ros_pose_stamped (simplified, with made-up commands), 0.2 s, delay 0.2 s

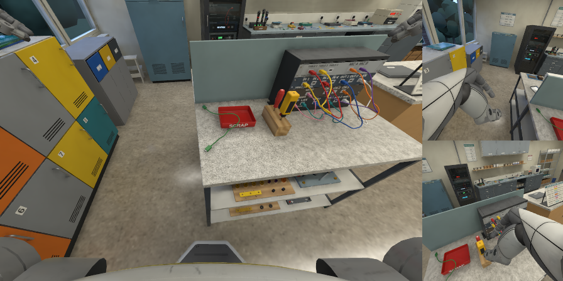R 522 -418 1342, 37 53 -77, 82 -57 0, 18, tips 15 27 134, 17 75 135, 7 47 80, -11 43 71. L 522 427 1341, 37 -53 -76, -82 -57 0, 17, tips 15 -27 134, 16 -74 136, 7 -47 80, -11 -43 71. Base. Head 0 48. Camera 132 4 1412, 67 0 -74, 0 -100 0
right_pose: {position: {x: 0.5221, y: -0.4181, z: 1.3415}, orientation: {x: -0.834, y: -0.433, z: -0.302, w: 0.160}}
right_gripper: {position: 0.0177}
right_thumb: {thumb_x: 0.0146, thumb_y: 0.0269, thumb_z: 0.1345}
right_index: {index_x: 0.0165, index_y: 0.0747, index_z: 0.1354}
right_middle: {middle_x: 0.0066, middle_y: 0.0470, middle_z: 0.0798}
right_ring: {ring_x: -0.0107, ring_y: 0.0434, ring_z: 0.0712}
left_pose: {position: {x: 0.5216, y: 0.4267, z: 1.3412}, orientation: {x: 0.832, y: -0.434, z: 0.305, w: 0.161}}
left_gripper: {position: 0.0175}
left_thumb: {thumb_x: 0.0147, thumb_y: -0.0269, thumb_z: 0.1344}
left_index: {index_x: 0.0161, index_y: -0.0745, index_z: 0.1356}
left_middle: {middle_x: 0.0066, middle_y: -0.0467, middle_z: 0.0804}
left_ring: {ring_x: -0.0107, ring_y: -0.0433, ring_z: 0.0713}
base: {forward: 0.0000, left: 0.0000, turn_left: 0.000}
head: {pan: 0.001, tilt: 0.836}

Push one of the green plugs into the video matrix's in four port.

right_pose: {position: {x: 0.5217, y: -0.4232, z: 1.3400}, orientation: {x: -0.833, y: -0.433, z: -0.303, w: 0.161}}
right_gripper: {position: 0.0176}
right_thumb: {thumb_x: 0.0149, thumb_y: 0.0273, thumb_z: 0.1341}
right_index: {index_x: 0.0164, index_y: 0.0745, index_z: 0.1355}
right_middle: {middle_x: 0.0065, middle_y: 0.0468, middle_z: 0.0799}
right_ring: {ring_x: -0.0107, ring_y: 0.0440, ring_z: 0.0708}
left_pose: {position: {x: 0.5213, y: 0.4216, z: 1.3429}, orientation: {x: 0.832, y: -0.434, z: 0.305, w: 0.160}}
left_gripper: {position: 0.0177}
left_thumb: {thumb_x: 0.0145, thumb_y: -0.0263, thumb_z: 0.1343}
left_index: {index_x: 0.0156, index_y: -0.0746, index_z: 0.1358}
left_middle: {middle_x: 0.0065, middle_y: -0.0467, middle_z: 0.0805}
left_ring: {ring_x: -0.0107, ring_y: -0.0433, ring_z: 0.0715}
base: {forward: -0.0010, left: 0.0165, turn_left: -0.012}
head: {pan: 0.001, tilt: 0.833}
